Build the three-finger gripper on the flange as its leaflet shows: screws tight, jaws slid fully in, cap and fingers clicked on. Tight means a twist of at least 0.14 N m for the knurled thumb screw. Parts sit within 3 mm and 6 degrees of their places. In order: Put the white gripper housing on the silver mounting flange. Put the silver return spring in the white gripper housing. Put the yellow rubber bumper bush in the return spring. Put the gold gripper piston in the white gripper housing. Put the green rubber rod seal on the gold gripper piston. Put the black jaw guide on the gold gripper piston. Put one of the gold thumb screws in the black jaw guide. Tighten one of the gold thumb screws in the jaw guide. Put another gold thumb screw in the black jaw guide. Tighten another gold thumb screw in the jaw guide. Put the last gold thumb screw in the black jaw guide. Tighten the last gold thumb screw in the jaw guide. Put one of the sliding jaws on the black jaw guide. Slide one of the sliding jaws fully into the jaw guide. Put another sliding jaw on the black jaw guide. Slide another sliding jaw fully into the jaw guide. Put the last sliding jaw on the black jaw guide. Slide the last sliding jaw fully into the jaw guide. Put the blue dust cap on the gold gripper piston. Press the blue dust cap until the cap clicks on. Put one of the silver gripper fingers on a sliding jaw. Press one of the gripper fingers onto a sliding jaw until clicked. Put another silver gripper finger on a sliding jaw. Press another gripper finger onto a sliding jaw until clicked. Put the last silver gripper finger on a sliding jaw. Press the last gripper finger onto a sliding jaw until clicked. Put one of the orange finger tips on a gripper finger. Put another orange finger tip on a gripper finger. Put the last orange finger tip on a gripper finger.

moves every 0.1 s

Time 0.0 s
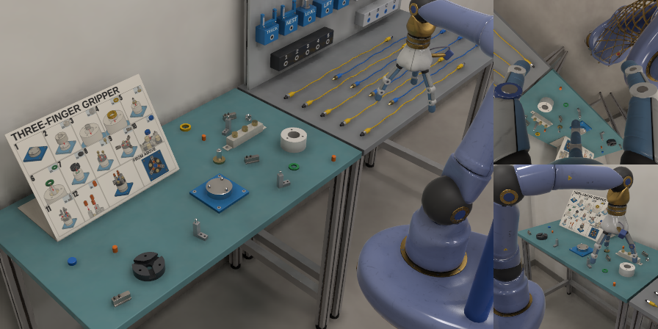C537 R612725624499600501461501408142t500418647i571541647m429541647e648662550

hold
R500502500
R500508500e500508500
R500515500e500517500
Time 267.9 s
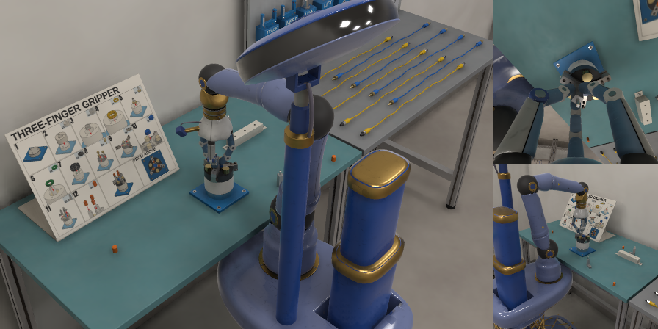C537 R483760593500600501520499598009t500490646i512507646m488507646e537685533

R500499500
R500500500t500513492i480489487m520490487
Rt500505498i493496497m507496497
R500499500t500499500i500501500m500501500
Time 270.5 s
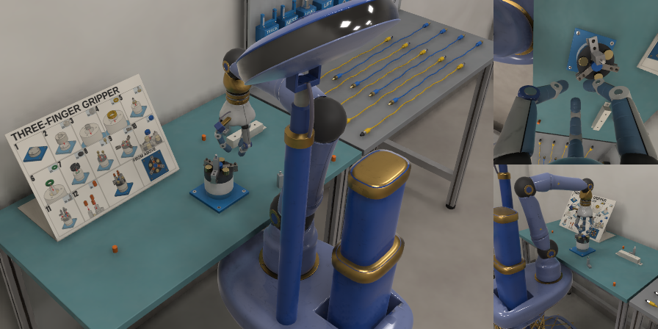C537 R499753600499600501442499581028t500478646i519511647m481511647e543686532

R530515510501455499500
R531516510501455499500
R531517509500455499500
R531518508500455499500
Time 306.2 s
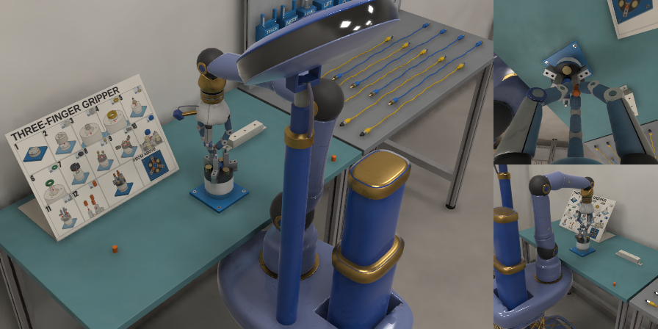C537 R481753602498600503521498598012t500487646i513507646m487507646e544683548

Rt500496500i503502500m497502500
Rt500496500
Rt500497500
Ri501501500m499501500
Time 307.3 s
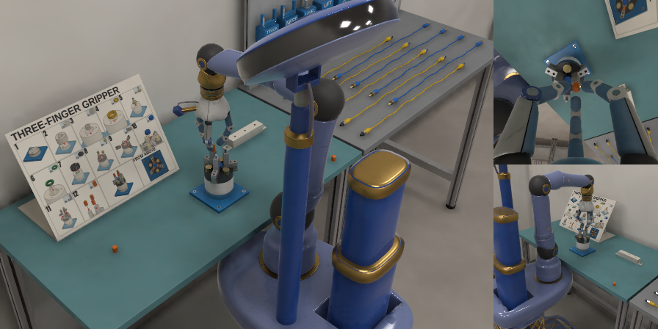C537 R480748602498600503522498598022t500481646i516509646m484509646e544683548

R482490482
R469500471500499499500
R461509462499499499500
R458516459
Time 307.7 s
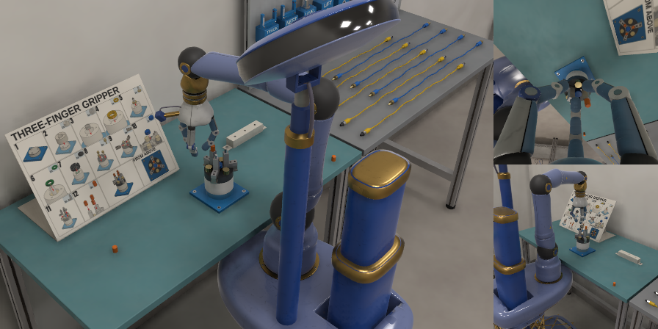C537 R469748590499600503521497598025t500479646i518510646m482510646e540683549

R458519458
R458521458
R458523459499499501500
R459524459
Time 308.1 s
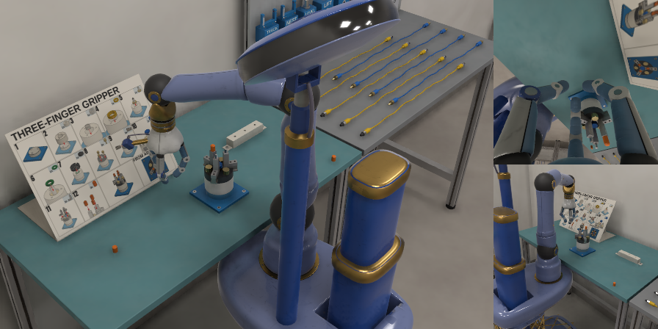C537 R451756572499600502520498598025t500479646i518510646m482510646e529683552

R459525459
R459526459499500500500
R459528460
R461530461498499501500
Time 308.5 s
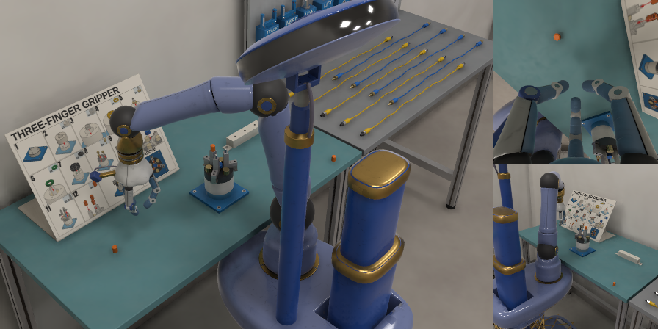C537 R433768554500600502520498598025t500479646i518510646m482510646e512685554

R464530465
R472527473
R482522482
R492513492
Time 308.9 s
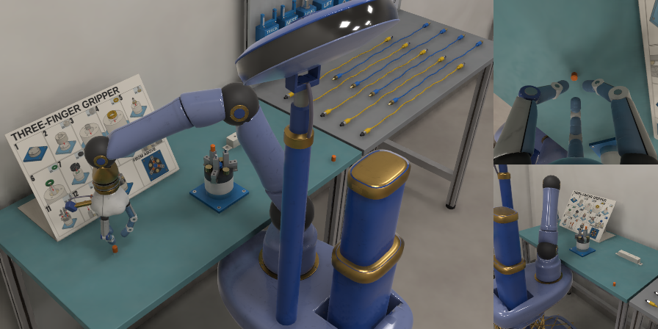C537 R421779542500600500519500598025t500479646i518510646m482510646e497690554

R497506498
hold
R500501501
hold
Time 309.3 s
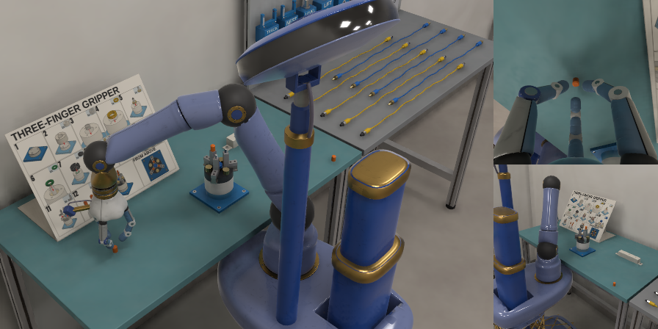C537 R421780541499600500519500598025t500479646i518510646m482510646e496690554

hold
R501505500
R501511500
R500512500
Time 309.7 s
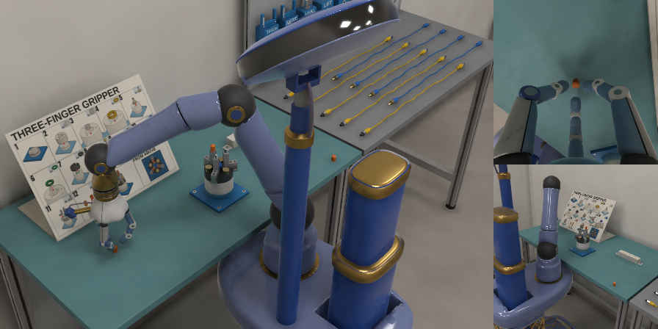C537 R421783541499600500519500598025t500479646i518510646m482510646e496691554

R500510500
R500508500
R500506500
R500503500
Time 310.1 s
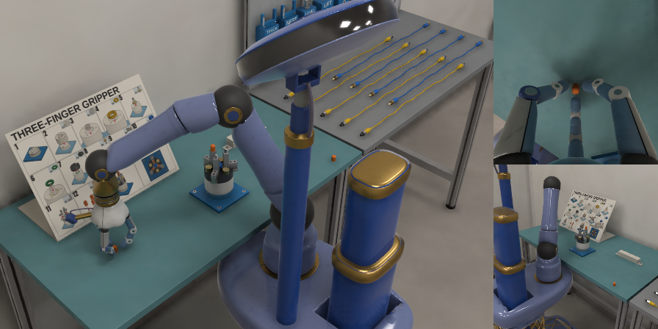C537 R421787541499600500519500598025t500479646i518510646m482510646e494691554

hold
hold
R500500500t500504500i496498500m504498500
hold
Ri496498500
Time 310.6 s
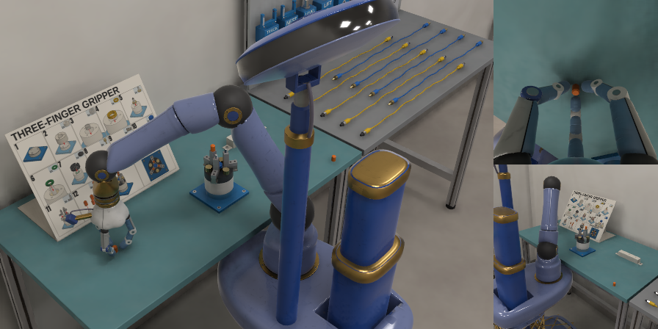C537 R421787541499600500519500598020t500482646i516509647m484509646e494691554

Rt500504500i496498500m504498500
Rt500504500i496498500m504498500
Ri496497500m504498500
Rt500504500i496497500m504498500
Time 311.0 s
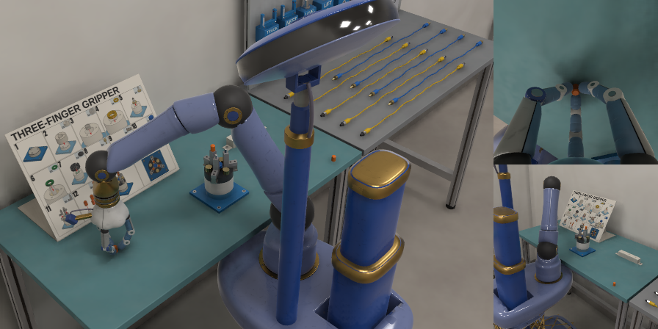C537 R421787541499600500519500598012t500486646i512507647m488507647e494691554

Rt500502500i500499500m500499500
Rt500502499i496498498m504498498
Rt500504497i492496495m507496495
Rm507496496
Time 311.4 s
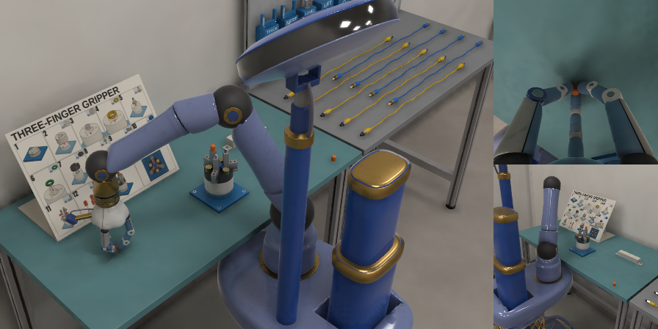C537 R421787541499600500519500598009t500487646i510506646m490506646e494691554

Rt500506498m507496497
Ri493496497
hold
hold
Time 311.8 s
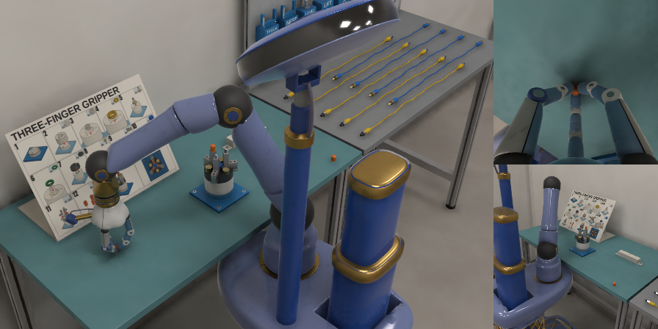C537 R421787541499600500519500598009t500487646i510506647m489506647e494691554

R500496500
R502491501
R508484506
R516477513
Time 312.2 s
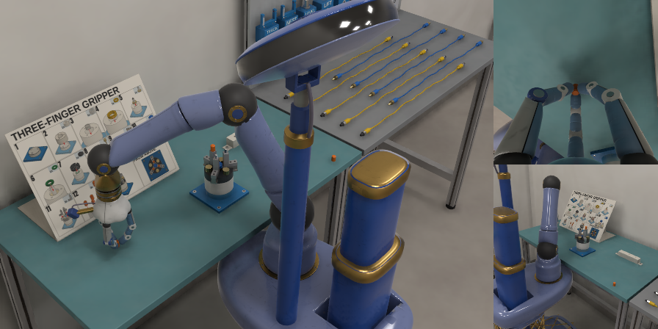C537 R423782543499600500519500598009t500487647i510506647m489506647e497690554

R527472523
R536469530501501499500
R540468533
R541469534
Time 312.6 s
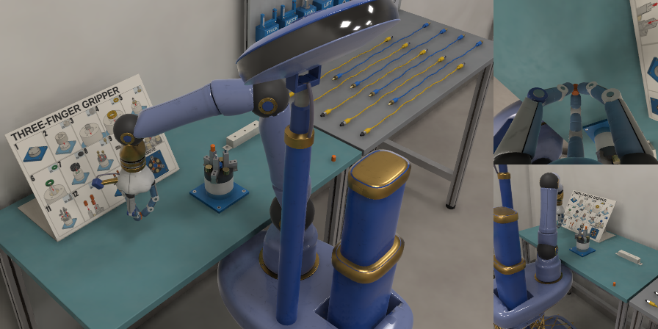C537 R438769556498600500520500598009t500487647i510506647m489506647e515684554

R542471534
R543472535
R544472535500501499500
R544473536
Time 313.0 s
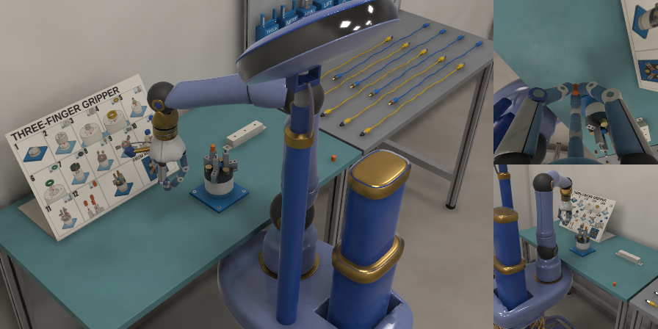C537 R457757571498600500521500598009t500487647i510506647m489506647e533683551

R544474536e530502494
R543475536e526503496
R543478536
R541481534
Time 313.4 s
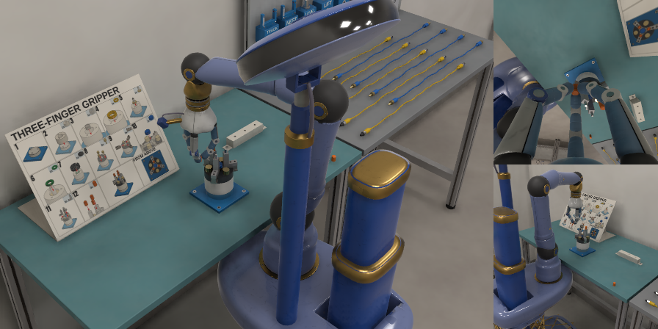C537 R475747586498600500521500598009t500487647i510506647m489506647e546684547

R533489528
R523497520500501498500
R512502510
R504504504
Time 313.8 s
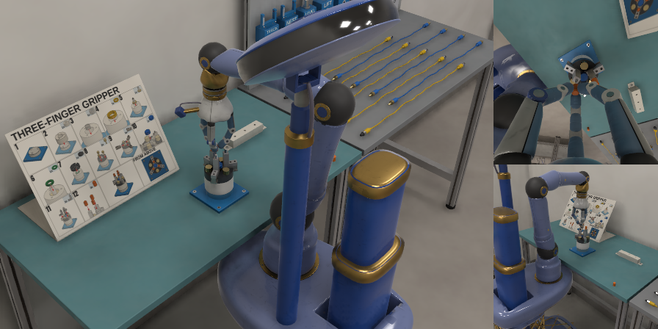C537 R483746593499600500522500598009t500488647i510506647m489506647e549685546

hold
hold
hold
R499504500501500498500
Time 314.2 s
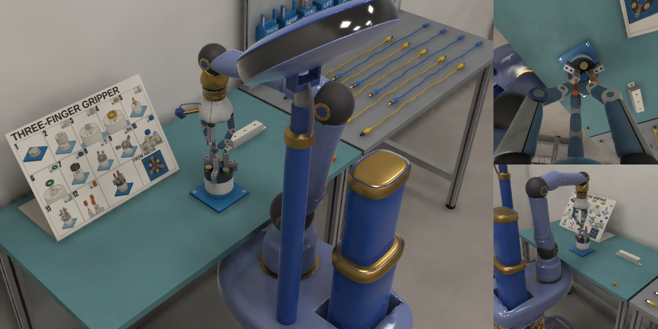C537 R483746594500600501522499598009t500488647i510506647m489506647e549684546

R498509500500500497500
R498511500500500498500
R499511500
R500509500
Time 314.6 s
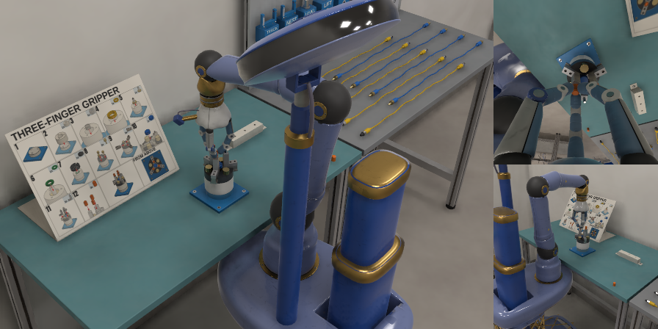C537 R483751594503600501522499598009t500488647i510506647m489506647e547684547

R500507500
hold
R500501500
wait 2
Rt500504498i495497497m505497497
Rt500501499i498499499m502499499
Rt500499500i501500500m499500500
Rt500499500i501501500m499501500
Rt500498500i502501500m498501500
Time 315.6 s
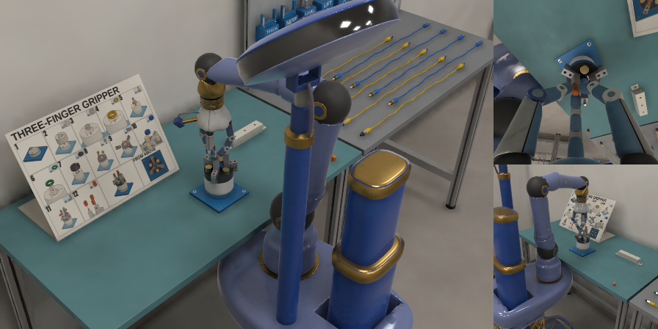C537 R483752594503600501522498598011t500486647i511507647m488507647e547684547

Rt500497500i502501500m498501500
Rt500495500i505503500m495503500
Ri504502500m496502500
hold
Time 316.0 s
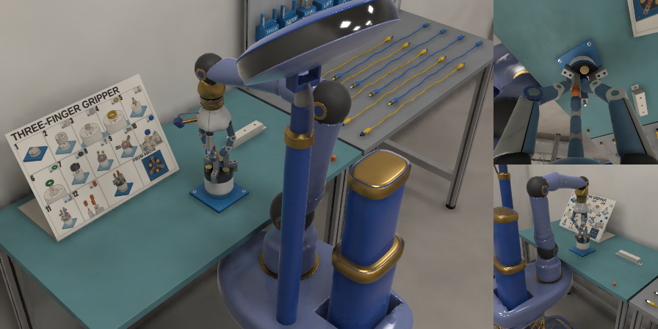C537 R483752594503600501522498598021t500482647i515509647m484509647e547684547

hold
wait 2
R500490500
R502482501t500498500i502501500m498501500
R511485505
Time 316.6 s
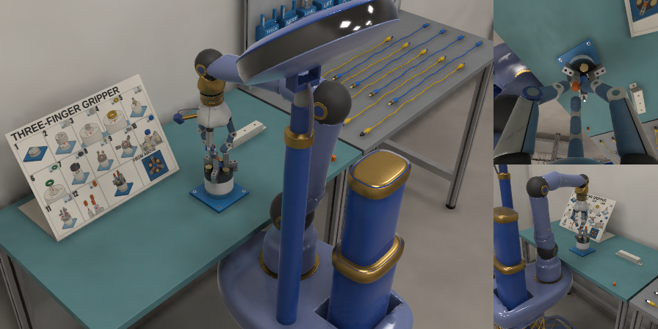C537 R483748594503600501522498598023t500481646i516510647m483510647e548684546

R522493511
R536501519500499500500
R546508524
R551512526e517506493
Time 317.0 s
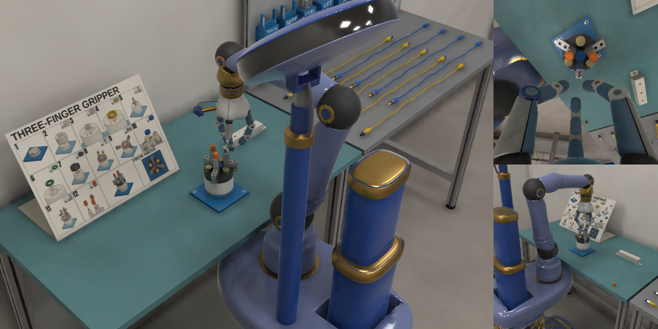C537 R497748601502600501521499598026t500479647i518511647m482511647e553686543

R553514527500500500500e515505495
R553516527e511504496
R552518527501499500500
R553519527
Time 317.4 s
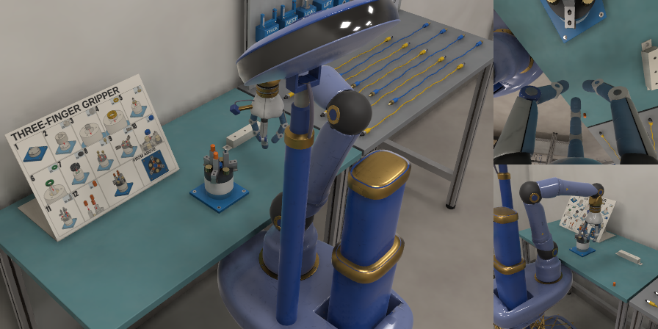C537 R520755613501600500520499598026t500479647i518511647m482511647e558688542

R553519527
R552520527501500500500
R552521527e492496515
R551523527e487494521
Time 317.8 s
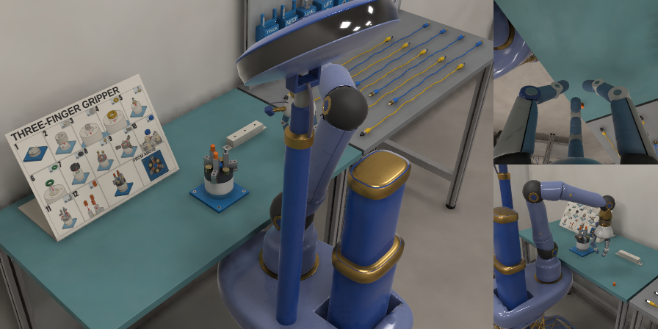C537 R542764625500600500520500598026t500479647i518511647m482511647e556686546

R549524526501499499500e478493529
R544521523e481496530
R539518520502500499500e507503524
R534518518
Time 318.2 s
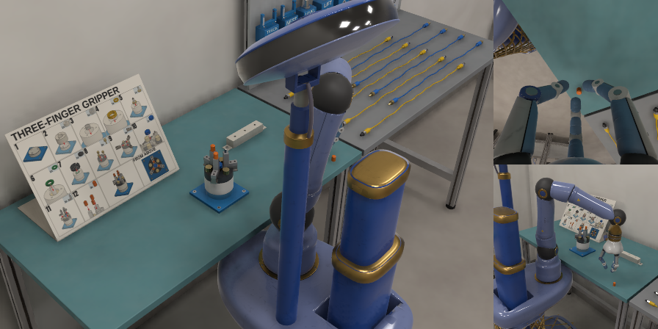C537 R561773634499600500519500598026t500479647i518511647m481511647e552685557

R527520515
R516518510501500499500
R507511505
R502504502
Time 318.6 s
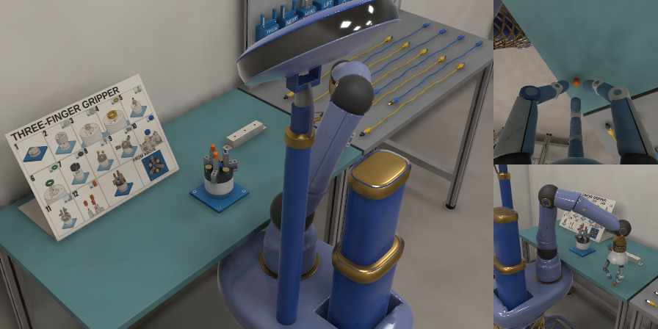C537 R569781639499600501519500598026t500479647i518511647m481511647e563689562

hold
R500500500
hold
hold
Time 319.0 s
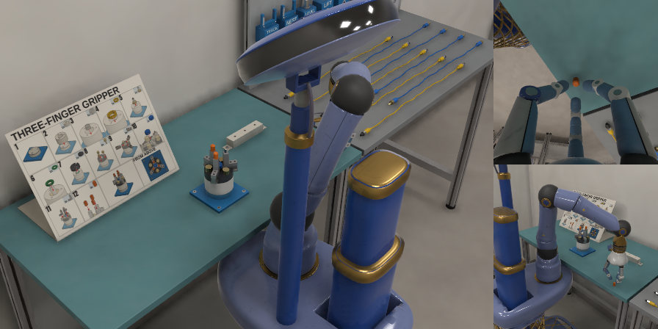C537 R569781639500600501519499598026t500479647i518511647m481511647e563689562

R499506500499500500500
R499511501
R499512501
R500510500
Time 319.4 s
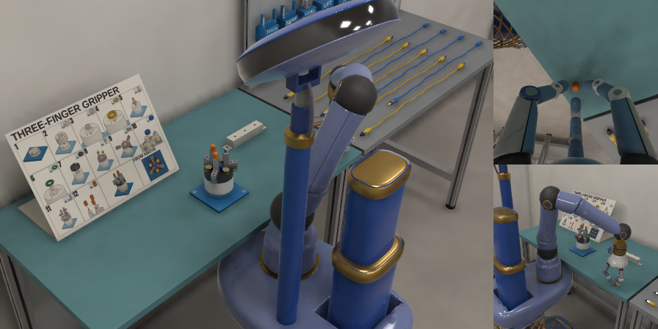C537 R569785639500600500519500598026t500479647i518511647m481511647e565690564

R500508500
R500506500
R500503500
hold
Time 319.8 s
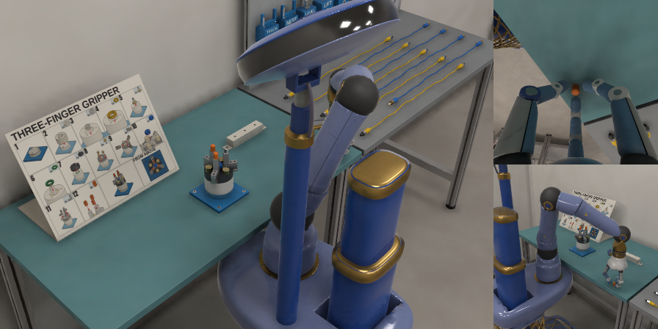C537 R569787639500600500519500598026t500479647i518511647m481511647e566691565

hold
Rt500503500i497498500m503498500
Rt500505500i495497500m505497500
hold
Rt500505500i495497500m505497500
Rt500505500i495497499m505497499
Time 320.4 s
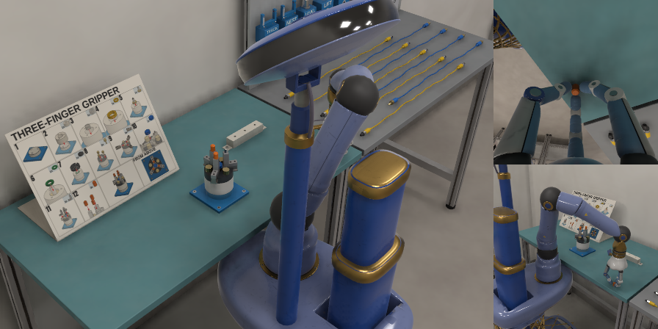C537 R569787639500600500519500598015t500484647i513508647m486508647e566691565

Rt500505500i495497499m505497499
Rt500505500i495497500m505497500
Rt500502498i496498498m504498498
Rt500505496i492495495m508496495
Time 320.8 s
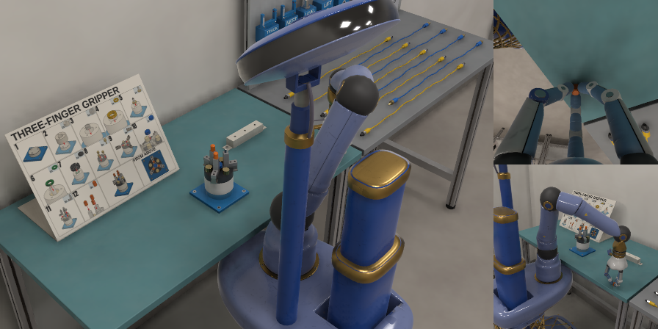C537 R569787639500600500519500598010t500488647i511506648m489506648e566691565

hold
Rt500505498i493496496m507496496
hold
hold
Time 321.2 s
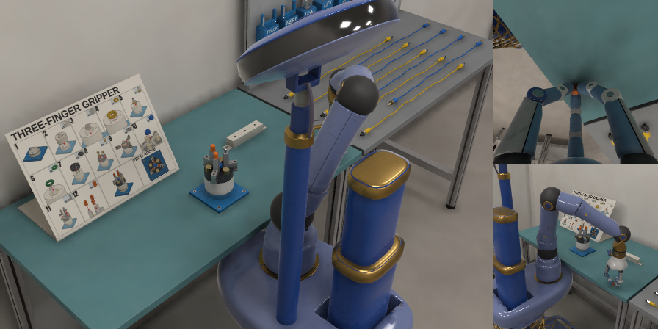C537 R569787639500600500519500598009t500487646i510506647m489506646e566691565

R500496500
R498491499
R490483495
R480477491
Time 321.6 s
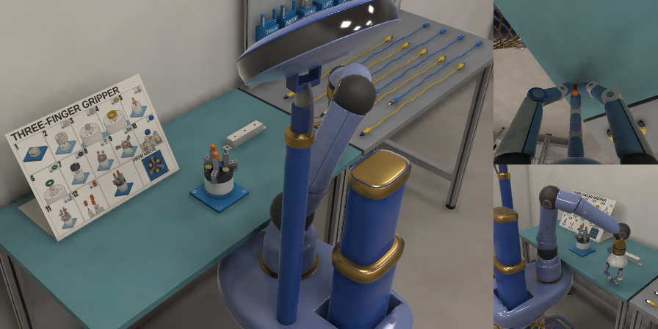C537 R567783638500600501519500598009t500487646i510506647m489506646e563689563

R471475486500501500500
R465476484e463488481
R461477482499501501500e495498475
R456474478499502501500e518504470
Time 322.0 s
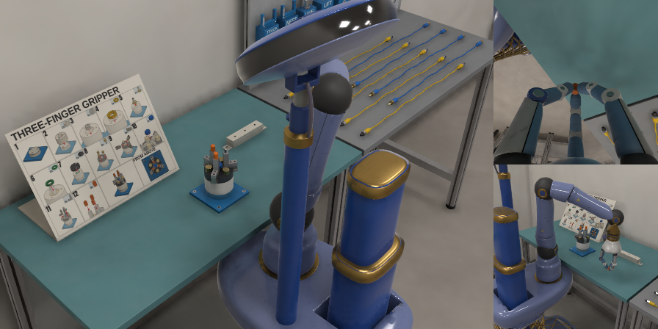C537 R553773632500600501520499598009t500487646i510506647m489506646e551685554

R451470475e521506472
R447470474499501500500e515505480
R446472475499502501500
R445473474
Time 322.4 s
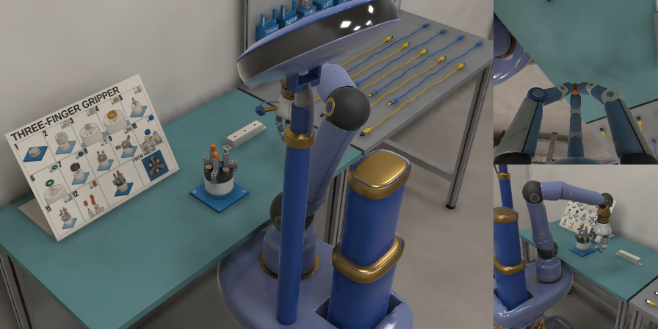C537 R531760621501600501523498597009t500487646i510506647m489506646e558687544

R446474474499502501500
R445474474
R445476474499502501500
R445478474
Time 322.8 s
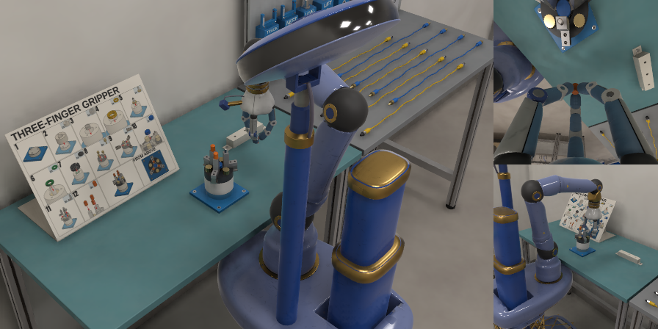C537 R508749609501600501526498597009t500487646i510506646m489506646e556686543

R448483476499501501500
R459491481499501501500i494497497m506496497e490497509
R473499487
R487502493
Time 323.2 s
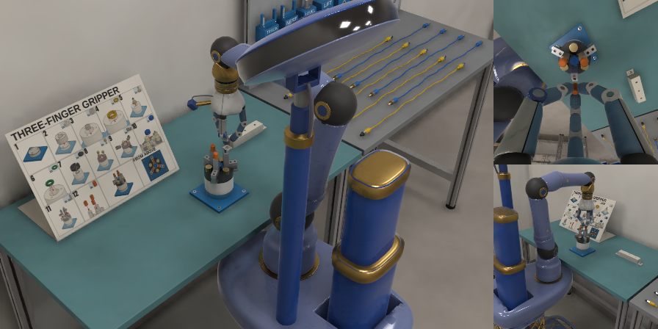C537 R490745601501600501527499596009t500487646i510506647m489506647e550685547

R496503498
hold
hold
R500500500500500501500
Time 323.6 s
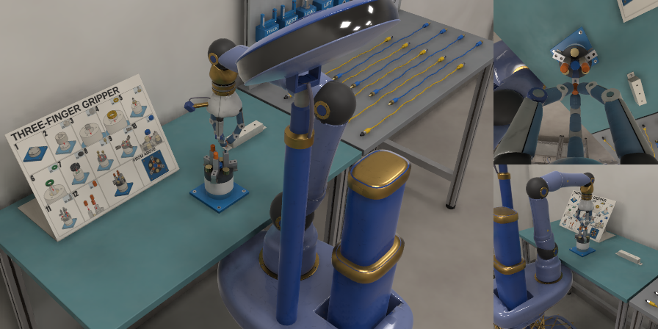C537 R489746600500600500527500596009t500487646i510506647m489506647e550685547

hold
hold
R500503500501501495500
R500507500503501491500
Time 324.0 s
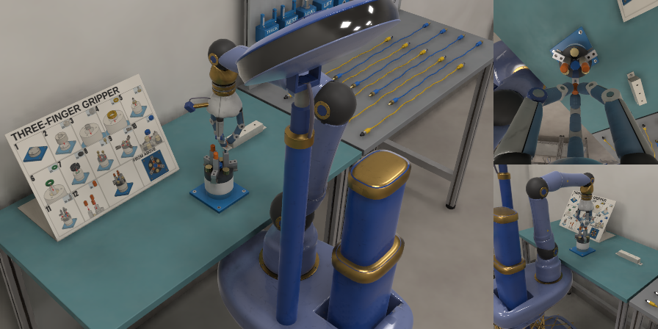C537 R489747600502600501528498596009t500487646i510506647m489506647e549685547

R499510500
R500510499501500498500
R501509500
R500507500
